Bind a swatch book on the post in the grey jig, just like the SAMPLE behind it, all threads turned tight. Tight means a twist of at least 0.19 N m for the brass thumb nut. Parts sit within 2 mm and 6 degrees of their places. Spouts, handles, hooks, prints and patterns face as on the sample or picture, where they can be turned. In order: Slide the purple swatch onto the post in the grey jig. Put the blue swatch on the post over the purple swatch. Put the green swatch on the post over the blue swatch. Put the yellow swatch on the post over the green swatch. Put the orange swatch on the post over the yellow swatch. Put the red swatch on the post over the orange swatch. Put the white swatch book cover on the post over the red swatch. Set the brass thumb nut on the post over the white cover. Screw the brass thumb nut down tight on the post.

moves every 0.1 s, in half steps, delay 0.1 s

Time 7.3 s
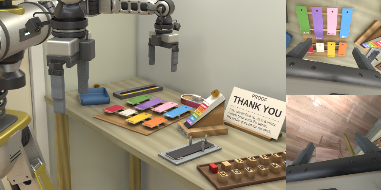C519 R466579458500600500523500597110e397514438 L519613652500600500566500425110e450558673

L504522579500478500500
L504516557500484498500
L503508528
L499504508
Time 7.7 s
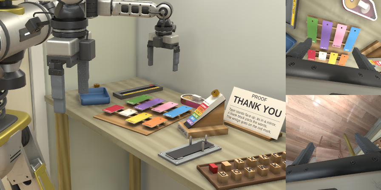C519 R466579458500600500523500597110e397514438 L519617668500600500576500435110e448560674

hold
hold
L496518504500500500490
L491538507500498502469
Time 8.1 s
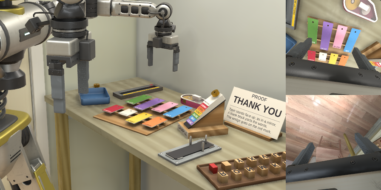C519 R466579458500600500523500597110e397514438 L519618668500600500576500435107e447560674

L485560513
L480578516500500500478
L478586516
L480582514
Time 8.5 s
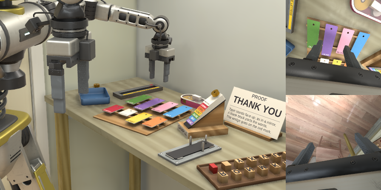C519 R466579458500600500523500597110e397514438 L516630670499600500577501436057e446562675

L489568509
L496548504
L500524500
hold
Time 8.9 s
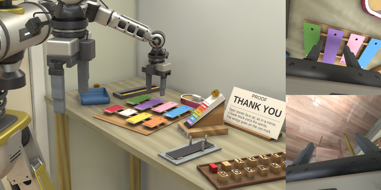C519 R466579458500600500523500597110e397514438 L513646672499600500577500436057e447563674

L500500500
hold
L500502500
L500516500
L500530500
L500534502
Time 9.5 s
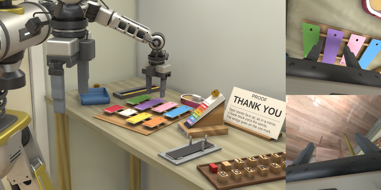C519 R466579458500600500523500597110e397514438 L513648672500600500577500436057e448562674

L500528502500498500497
L500518500500498500496
hold
L500502500500500500497
